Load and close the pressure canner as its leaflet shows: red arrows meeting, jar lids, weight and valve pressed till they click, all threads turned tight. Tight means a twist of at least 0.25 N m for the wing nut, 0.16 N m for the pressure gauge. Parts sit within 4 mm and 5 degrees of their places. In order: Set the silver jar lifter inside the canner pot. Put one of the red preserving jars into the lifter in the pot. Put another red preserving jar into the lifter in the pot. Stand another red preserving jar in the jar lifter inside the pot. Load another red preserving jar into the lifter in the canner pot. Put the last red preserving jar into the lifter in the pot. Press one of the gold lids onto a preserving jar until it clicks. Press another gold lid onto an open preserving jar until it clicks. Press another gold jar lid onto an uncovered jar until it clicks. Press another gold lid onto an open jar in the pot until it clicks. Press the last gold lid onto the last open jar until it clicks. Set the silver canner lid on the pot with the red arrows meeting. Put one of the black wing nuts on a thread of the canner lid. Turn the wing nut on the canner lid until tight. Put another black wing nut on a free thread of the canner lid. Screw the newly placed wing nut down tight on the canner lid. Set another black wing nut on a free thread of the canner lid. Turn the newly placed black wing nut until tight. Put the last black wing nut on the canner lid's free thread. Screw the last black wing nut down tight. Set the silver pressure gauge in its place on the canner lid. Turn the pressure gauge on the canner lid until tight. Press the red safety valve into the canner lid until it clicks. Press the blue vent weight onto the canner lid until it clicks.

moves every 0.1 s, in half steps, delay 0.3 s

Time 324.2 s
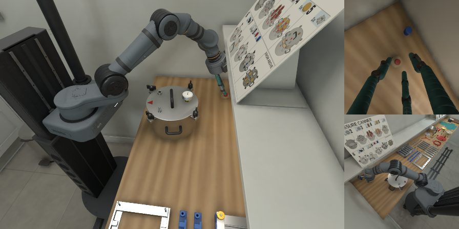C546 R569662455544590500590456499058e491567430

R504518500
hold
R500502500
hold
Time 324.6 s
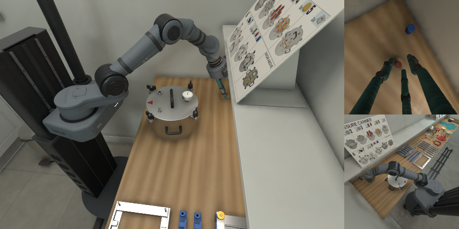C546 R570669455544590500590456499046e494572431

hold
R502504500500500500471
R502506500
hold
hold
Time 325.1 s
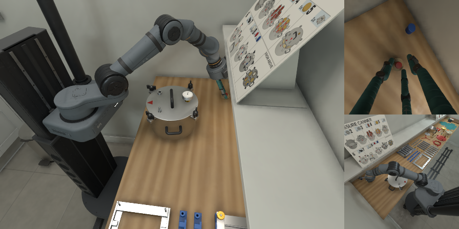C546 R570669455544590500590456499046e494572431

hold
hold
hold
hold
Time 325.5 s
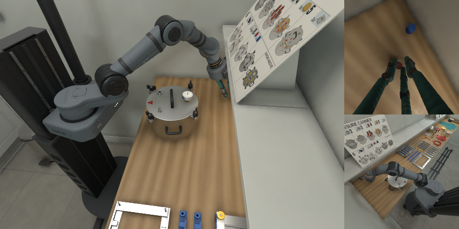C546 R571670455544590500590456499026e494573432

hold
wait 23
R500474500
R496446500
R474426496500490500500
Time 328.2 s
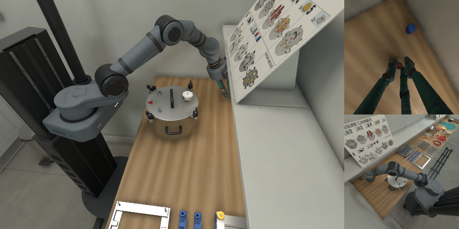C546 R571670455544590500590456499024e494573432

R448418495500478500500
R421416487500468500500
R403420481498462502500
R399422479498460504500
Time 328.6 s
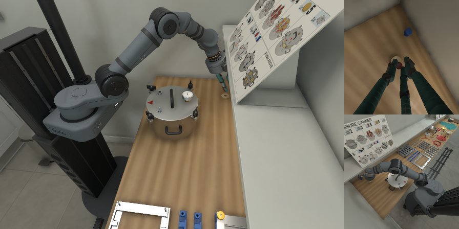C546 R565655455545589504589455506024e487560427

R399422477498458506500
R395426475498456506500
R390434473500456506500
R384450468500454506500
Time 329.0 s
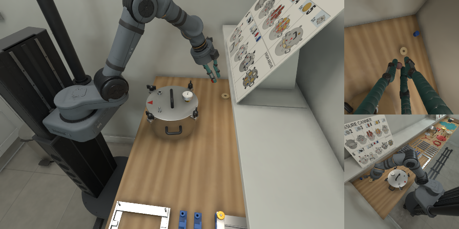C546 R546639452543589514584454529024e473546416

R382464464500454504500
R378478462500452504500
R374490459500450504500
R377502454502448504500
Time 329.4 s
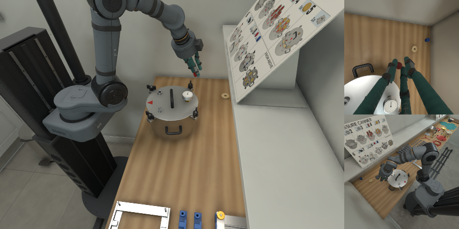C546 R522626445535590527570456556024e454536397

R381512448502448506500e452498415
R404522443502452506500e473498428
R428528441500456506500e484500447
R461528449500466504500e498502470
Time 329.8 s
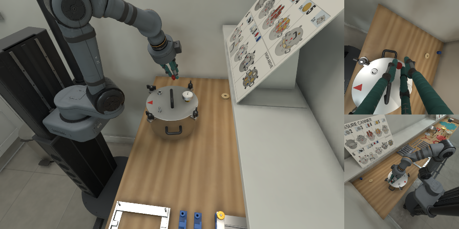C546 R492625434521590539541456580024e434533373

R489522459500478502500
R504518470500486500500
R509512479500492500500
R507506488500496500500
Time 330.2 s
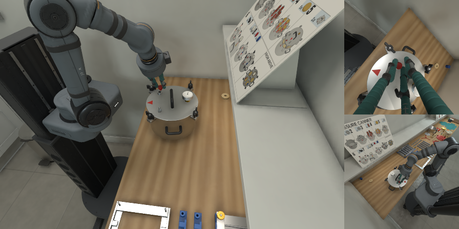C546 R482630423509590543520456588024e432534365

hold
hold
hold
hold
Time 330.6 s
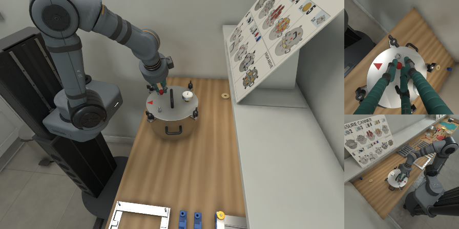C546 R484632420508590544517456588024e434534365

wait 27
R495502510
R491502519
R490502525
R490502525
R493504520
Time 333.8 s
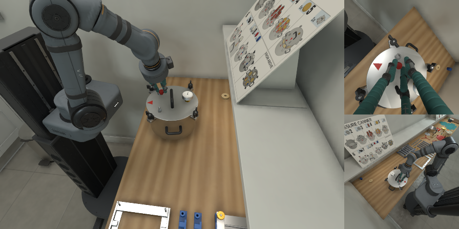C546 R483632421508590543517456588024e434534365

R495504512500500500500
hold
hold
hold
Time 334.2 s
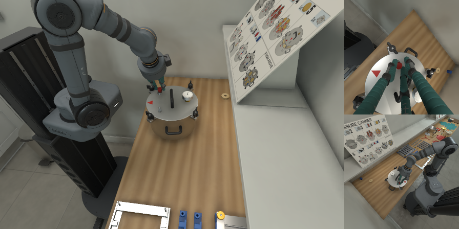C546 R481633426508590543517456588024e435534367

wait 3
R500502500
R500506500
R500510500
R500512500
R500516500
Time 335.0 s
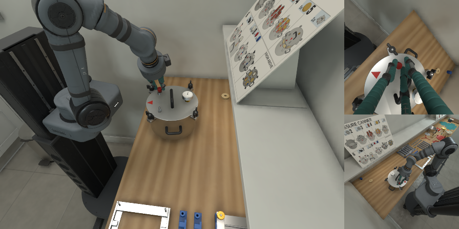C546 R481633426508590543517456588024e435534367

R502516500
R502518500
R502520500
R502524500
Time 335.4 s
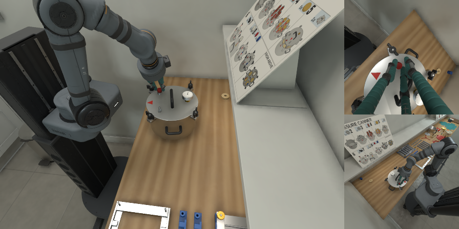C546 R481634427508590544517456588024e436534368

R502522498
hold
hold
hold
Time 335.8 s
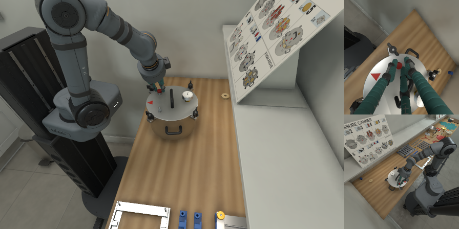C546 R481636427508589544517455588024e437534368

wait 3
R502514500498498500512
R502506500
R502502498498500502500
hold
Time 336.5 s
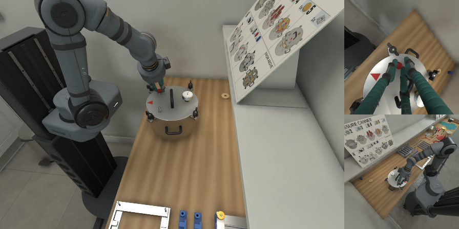C546 R481636427508589544517455588024e436534368

hold
hold
hold
hold
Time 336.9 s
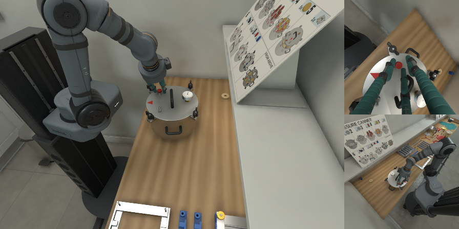C546 R481636426507590543517456588036e437534368

R498476496500500500516
R500452498500502500500
R510446525502508500500
R526454554506516502500
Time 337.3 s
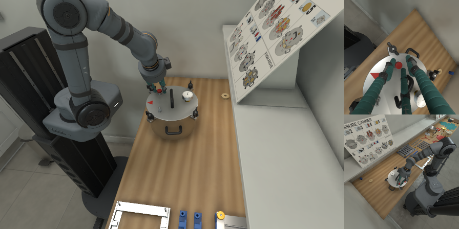C546 R481636426507590543517456588036e435534367

R562474568506522498500
R596492567505524492500
R615504556505522490500
R621512546505520488500
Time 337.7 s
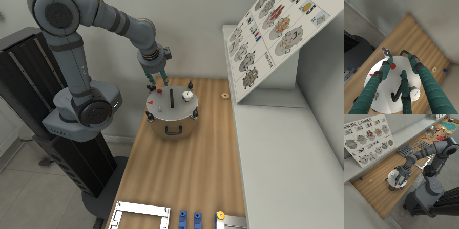C546 R485625433511589545524454585052e436534370

R622520540505520486500
R620526540507520486500
R618534538509522489500
R616542536509522489500
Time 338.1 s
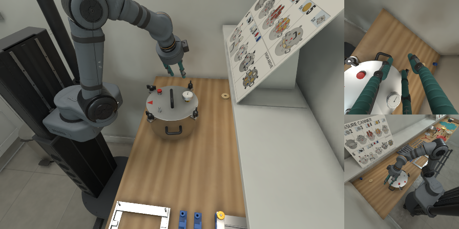C546 R510626445523587544534450579052e452537383

R614550534509524487500
R612554534511524483500
R612554530511524483500
R613554526511524483500
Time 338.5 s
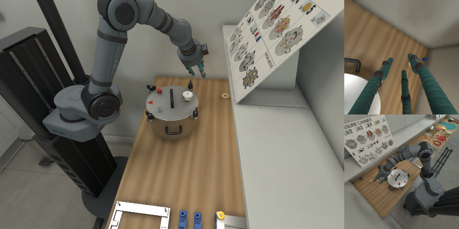C546 R535635454536582544543443570052e469545395

R615552524513522485500
R611550521515518487500
R607544517517514487500
R599540513517512489500
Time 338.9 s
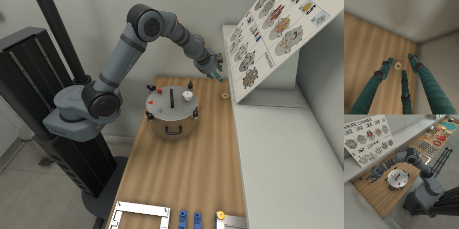C546 R560647461551574543548434558052e483561403

R586534508517508491500
R572530507517506491500
R556524502515504491500
R542518499511502491500
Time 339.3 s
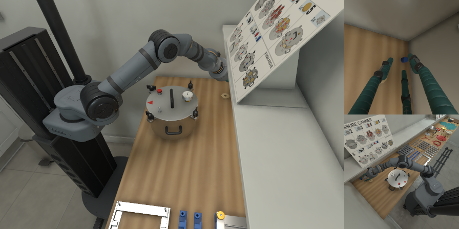C546 R582656465560566545548425545052e494583405

R528512498509502493500
R518508499506502494500
R510504499
hold
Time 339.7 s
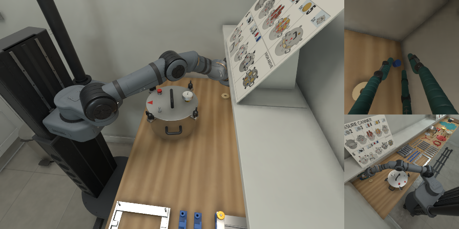C546 R593661466564558550546419536052e497598403

hold
hold
hold
R502514504
